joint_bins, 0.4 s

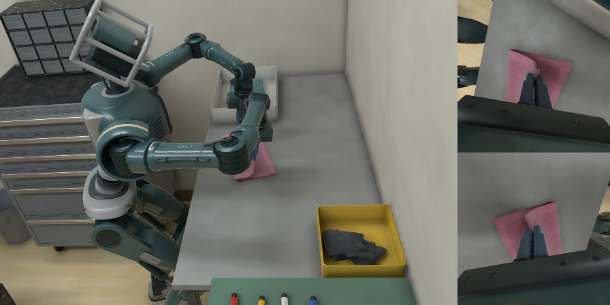R joints 95 26 -95 97 -76 91 -22, 417 -77 878, -20 -1 -98, -98 -2 20, 3. L joints 99 39 -99 103 -74 89 -25, 413 146 881, -19 -1 -98, 98 2 -19, 4. Torso joints 300. Base. Camera 280 -1268 1769, 4 81 -58, 98 -14 -12

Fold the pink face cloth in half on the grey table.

111 106 123 69 125 130 87 1 109 110 124 77 126 127 97 1 128 128 128 128
